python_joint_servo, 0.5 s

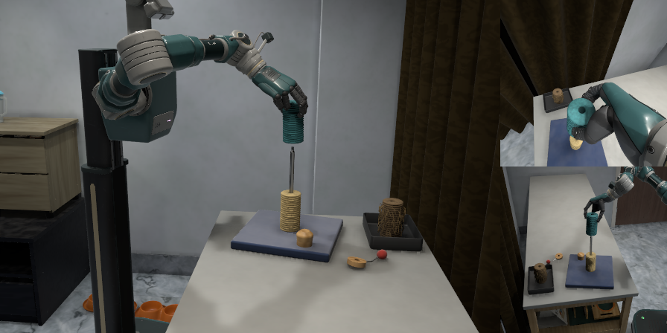R joints 120 45 -98 122 70 -76 119, 527 -44 371, 24 44 -87, 88 -47 0, 50, tips 15 13 124, 24 78 125, 6 78 125, -10 43 56, -22 42 51. Torso joints 658. Base. Camera 817 -1363 574, -29 92 -26, 95 30 1
arm.servo_j([2.089, 0.793, -1.707, 2.132, 1.220, -1.332, 2.081])
arm.gripper.move(0.050)
arm.move_thumb(0.015, 0.013, 0.124)
arm.move_index(0.024, 0.078, 0.125)
arm.move_middle(0.006, 0.078, 0.125)
arm.move_ring(-0.010, 0.043, 0.056)
arm.move_little(-0.022, 0.042, 0.051)
torso.move(0.658)
base.move(0.000, 0.000, 0.000)

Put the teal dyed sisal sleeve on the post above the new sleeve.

arm.servo_j([2.070, 0.771, -1.726, 2.139, 1.193, -1.351, 2.090])
arm.gripper.move(0.035)
arm.move_thumb(0.018, 0.044, 0.119)
arm.move_index(0.022, 0.064, 0.124)
arm.move_middle(0.006, 0.064, 0.122)
arm.move_ring(-0.010, 0.044, 0.056)
arm.move_little(-0.021, 0.042, 0.051)
